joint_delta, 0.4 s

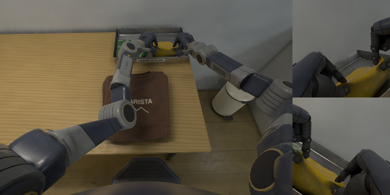R joints 35 64 -93 54 59 -4 23, 739 -158 880, 45 30 -84, 84 17 51, 2, tips 18 30 124, 18 48 125, 6 45 63, -11 43 56, -22 42 51. L joints -29 52 42 40 -152 31 131, 738 -53 882, 37 -45 -82, -83 24 -50, 0, tips 17 -36 125, 17 -54 126, 7 -45 63, -11 -43 56, -22 -42 51. Torso joints 585. Base. Head 0 60. Camera 101 -1 1429, 49 0 -87, 0 -100 0

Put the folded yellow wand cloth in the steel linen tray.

R484585357499665498522498t499516495i503482491m500500501r500500500l501500500 L510500470499416540626500t499481493i503520492m500501500r500500500l500500500 E500500
